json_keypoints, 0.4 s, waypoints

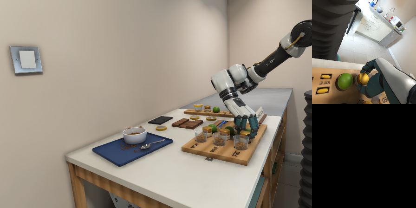R 331 -256 48, -1 -1 -100, 19 98 -1, 31, tips 15 24 124, 25 70 125, 6 70 125, -10 43 56, -22 42 51. Base. Camera 970 153 316, -53 -83 -18, -84 54 -7
{"arm": {"points": [332.1, -254.7, 167.8, 326.2, -280.6, 48.0, 335.6, -230.8, 47.5], "thumb": [15.1, 24.4, 124.3], "index": [24.7, 69.8, 125.2], "middle": [6.3, 70.4, 125.3], "ring": [-10.4, 43.3, 55.5], "little": [-22.2, 41.6, 50.6]}, "base": [0.0, 0.0, 0.000]}

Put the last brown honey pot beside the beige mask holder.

{"arm": {"points": [332.1, -254.8, 167.9, 324.7, -289.2, 48.3, 337.2, -222.7, 47.5], "thumb": [15.0, 16.0, 124.2], "index": [23.6, 77.3, 125.2], "middle": [6.3, 77.6, 125.2], "ring": [-10.4, 41.1, 61.7], "little": [-22.3, 40.4, 54.8]}, "base": [-0.2, 0.1, 0.000]}
